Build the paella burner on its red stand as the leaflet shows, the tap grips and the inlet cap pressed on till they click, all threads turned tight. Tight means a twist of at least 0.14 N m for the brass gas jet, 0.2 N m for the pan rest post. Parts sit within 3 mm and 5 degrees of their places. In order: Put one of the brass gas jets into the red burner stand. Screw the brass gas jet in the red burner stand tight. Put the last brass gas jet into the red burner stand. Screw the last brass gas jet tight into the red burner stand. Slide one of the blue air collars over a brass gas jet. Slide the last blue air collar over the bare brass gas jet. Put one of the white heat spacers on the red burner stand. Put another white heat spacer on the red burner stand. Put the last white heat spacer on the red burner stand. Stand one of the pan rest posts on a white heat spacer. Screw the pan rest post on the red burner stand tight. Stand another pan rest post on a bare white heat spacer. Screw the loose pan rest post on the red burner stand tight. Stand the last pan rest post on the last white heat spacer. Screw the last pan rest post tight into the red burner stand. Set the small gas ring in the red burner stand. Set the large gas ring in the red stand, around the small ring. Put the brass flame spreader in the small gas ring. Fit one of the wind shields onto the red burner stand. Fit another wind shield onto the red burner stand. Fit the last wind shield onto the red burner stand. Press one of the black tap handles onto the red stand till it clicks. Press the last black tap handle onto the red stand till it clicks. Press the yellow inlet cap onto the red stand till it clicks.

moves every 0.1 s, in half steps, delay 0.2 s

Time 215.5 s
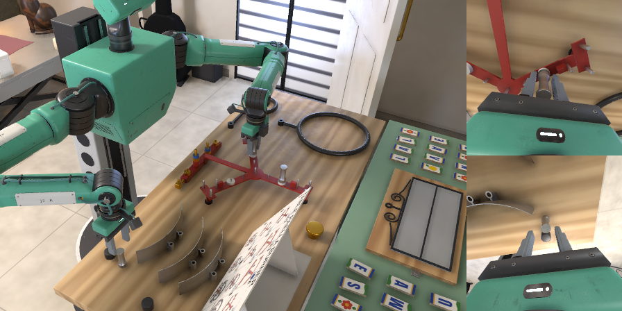C539 R430735442500600500452500412044e338673432 L525739556500600500546500589032e547687647

L499500503500394500500
L498500501500406500500e501502497
L499500503500432500500
L499498503500460500500
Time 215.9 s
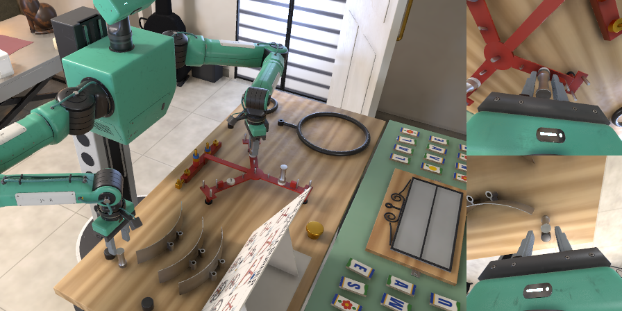C539 R430735442500600500452500412044e338673432 L525739556500600500468500595032e546689647

L499498503500484500500
hold
hold
L499498503500500500484
